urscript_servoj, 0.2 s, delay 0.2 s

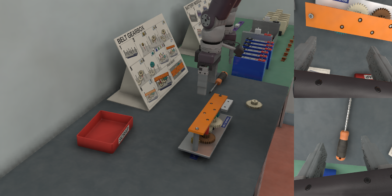R joints 22 48 16 88 0 29 52, 463 -352 978, -1 0 -100, 96 29 -1, 65. L joints -27 35 19 99 0 27 27, 415 8 1025, 0 0 -100, 0 100 0, 94. Torso joints 855. Base. Camera 127 1055 1541, 38 -79 -47, -90 -45 2
servoj([0.3819, 0.8308, 0.2776, 1.5402, -0.0080, 0.4987, 0.8996]) # right
rq_move(79) # right
servoj([-0.4726, 0.6126, 0.3285, 1.7226, -0.0021, 0.4768, 0.4743]) # left
rq_move(0) # left
set_torso([0.855])
set_base([0.000, 0.000, 0.0000])

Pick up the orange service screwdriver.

servoj([0.3841, 0.9756, 0.3066, 1.4420, 0.0042, 0.4034, 1.2223]) # right
servoj([-0.4724, 0.6120, 0.3288, 1.7236, -0.0014, 0.4772, 0.4736]) # left
set_base([0.000, 0.000, -0.0001])
